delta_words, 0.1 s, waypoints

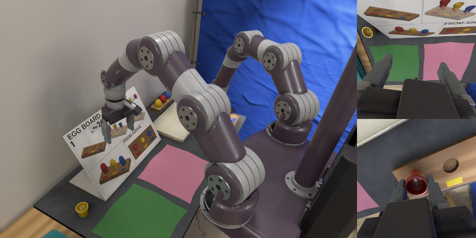R 221 788 1036, 1 100 -1, 64 0 77, 42. L -183 610 729, 0 100 0, 65 0 76, 94. Base. Camera 864, 3 59 81, 100 -5 0

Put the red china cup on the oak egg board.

R right 1 down 8 away 2 tipaway 1 close 10 L near 1
